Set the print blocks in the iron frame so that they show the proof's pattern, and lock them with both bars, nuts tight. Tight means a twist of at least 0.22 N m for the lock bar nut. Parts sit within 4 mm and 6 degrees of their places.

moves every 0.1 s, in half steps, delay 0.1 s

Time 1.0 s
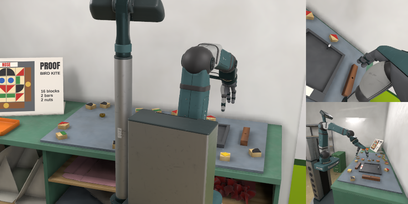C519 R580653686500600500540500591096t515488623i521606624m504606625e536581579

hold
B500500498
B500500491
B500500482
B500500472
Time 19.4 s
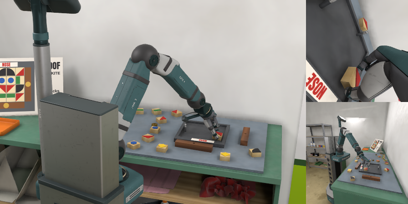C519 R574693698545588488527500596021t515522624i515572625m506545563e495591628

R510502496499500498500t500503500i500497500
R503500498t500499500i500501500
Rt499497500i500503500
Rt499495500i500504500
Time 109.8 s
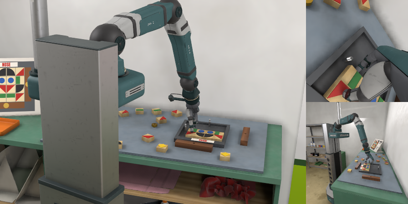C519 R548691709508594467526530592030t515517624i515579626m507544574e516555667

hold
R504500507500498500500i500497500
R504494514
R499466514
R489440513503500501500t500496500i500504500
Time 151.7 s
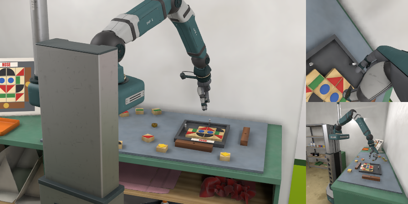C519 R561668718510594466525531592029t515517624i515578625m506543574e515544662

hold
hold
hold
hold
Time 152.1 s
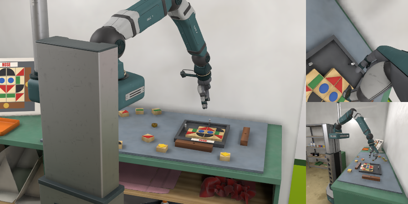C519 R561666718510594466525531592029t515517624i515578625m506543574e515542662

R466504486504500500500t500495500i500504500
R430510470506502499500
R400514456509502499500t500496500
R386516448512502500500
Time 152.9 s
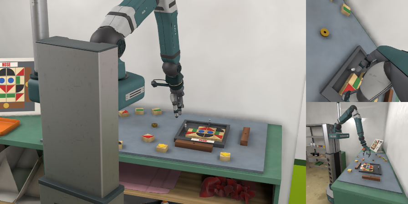C519 R527672703511597478526519595035t515512624i515581625m506543574e505531663

R376520447511494503500
R375520445512492504500
R375520445512490504500
R375520445512486504500
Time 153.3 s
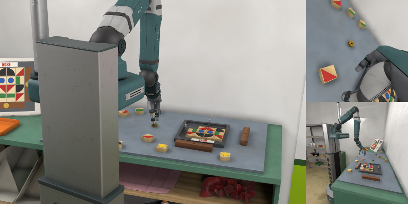C519 R502676692510599487521510597035t515512624i515581625m506543574e496532668

R373520446513484506500
R379520448511482507500
R395518454509482506500
R417514464509484506500
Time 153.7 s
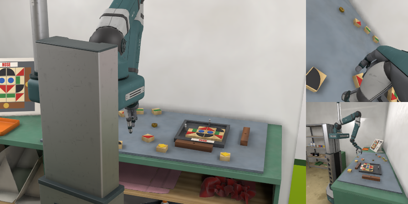C519 R478680680507600497509503600035t515512624i515581625m506543574e482540677

R451508481505490504500
hold
R496500500
hold
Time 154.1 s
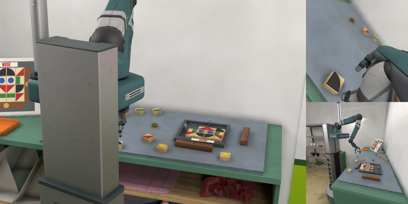C519 R469681677505600500503500600035t515512624i515581625m506543574e473546681

hold
hold
R487530501500496500500
R477560500500492500500
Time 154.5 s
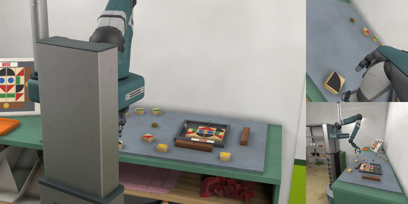C519 R469681677505600500503500600035t515512624i515581625m506543574e473546681

R478572499500492500500
R488564500
R495538499
R499514498
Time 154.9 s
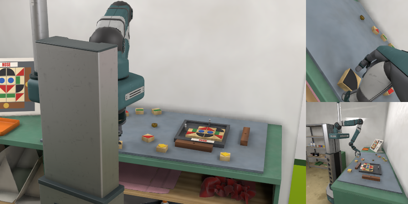C519 R465695677505600500498500600035t515512624i515581625m506543574e469561685

hold
hold
Rt500507500i500494500
Rt500513500i500488500
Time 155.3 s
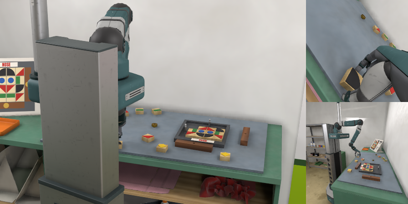C519 R465696677505600500498500600035t515512624i515581625m506543574e469563685

Ri500488500
Rt500502500i500498500
Rt501503499i501497499m500500497
hold
R500500500501498497500t501506499i501494499m500500497
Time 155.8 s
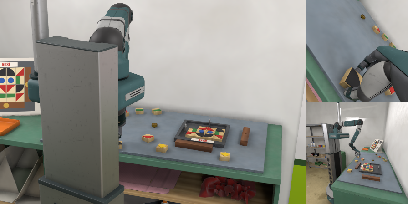C519 R465696677505600500498500600022t515521624i515573625m507543573e469563685

R498500501500488493500m500500497
R497500499502476485500m500500497
R495500499504464476500m500500497
R493502497507456470500m500500497
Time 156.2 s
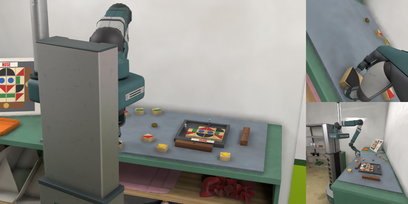C519 R465696677512599502487499599022t515521624i515572625m507543569e468563685

R495502496510452466500
R494502494513452464500
R494504494516452465500
R494506494520456464500
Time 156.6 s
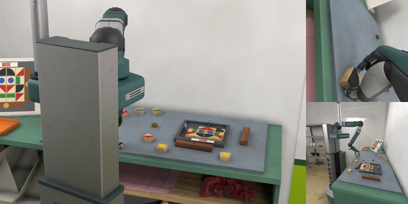C519 R465696677533593518454499589021t515521624i515572625m507543567e464567686

R496506493522462468500
R498504492521470473500t500504500i500497500m500501500
R500502496515482482500t500501500i500499500m500501500
Rt500499500i500501500m500499500
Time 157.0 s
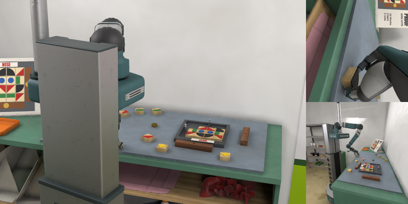C519 R464696677545580540433500574022t515521624i515573625m507544567e460577686

Rt500497500i500503500m500499500
Rt500495500i500505500
hold
Rt500496500m500500503
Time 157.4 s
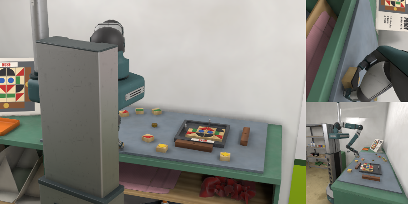C519 R465696677545579542432500574027t515518625i515577625m507543567e460579686

Rm500500505
Ri500501500m500500506
R499500498500500500500t500499500
R500498500498502501500m500501503
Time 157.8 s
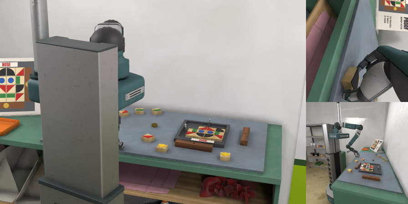C519 R465696677545579542432500574031t515515624i515579625m507543572e460579686

R501484502494508509500
R500470504487518517500
R503472505481528526500
R504484507478538532500
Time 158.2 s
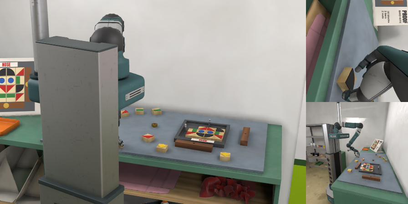C519 R464693677542585533439499579032t515515624i515579625m507544574e460573686

R506492506480544536500
R506494506482548537500
R506496506487548536500
R506498506489550535500
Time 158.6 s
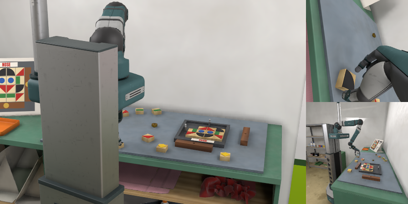C519 R465691677525596509467499594032t515515624i515579625m507544574e464561685

R507498503493550535500
R508498502498550534500
R507500500500552535500
R508500498503552536500
